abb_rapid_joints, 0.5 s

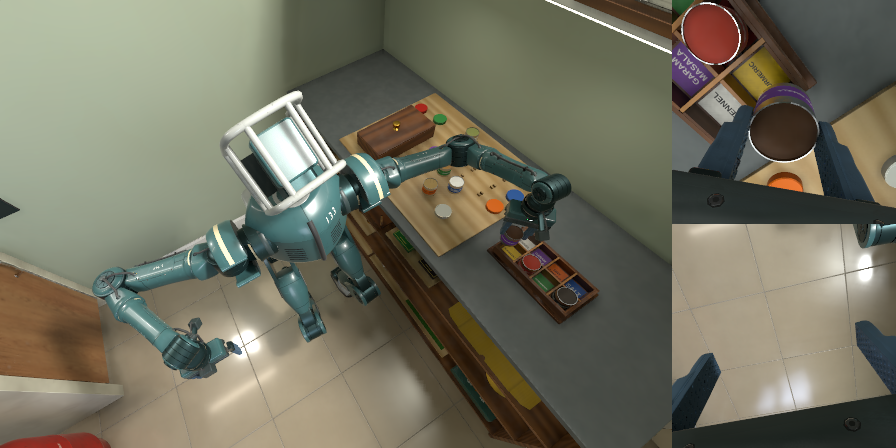R joints 95 111 -90 139 -88 95 -152, 230 -405 33, -1 -1 -100, 0 100 -1, 110. L joints 67 82 -44 91 88 -112 135, 387 519 119, 0 -1 -100, -78 -62 1, 50. Torso joints 268. Base. Camera 535 -90 947, -48 19 -86, 50 86 -10
T_ROB_R: MoveAbsJ [95.1,110.8,-89.7,138.9,-87.7,95.4,-152.0], vmax, fine, tool0;
T_ROB_R: g_MoveTo 110.0;
T_ROB_L: MoveAbsJ [66.6,82.0,-44.5,90.5,87.6,-112.0,135.4], vmax, fine, tool0;
T_ROB_L: g_MoveTo 49.6;
Set_torso [268.2];
Set_base [0.0,0.0,0.0];

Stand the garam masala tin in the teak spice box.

T_ROB_R: MoveAbsJ [95.2,110.9,-89.6,138.9,-87.6,95.5,-152.0], vmax, fine, tool0;
T_ROB_L: MoveAbsJ [81.8,63.2,-50.6,53.8,67.0,-112.0,119.0], vmax, fine, tool0;
T_ROB_L: g_MoveTo 35.6;
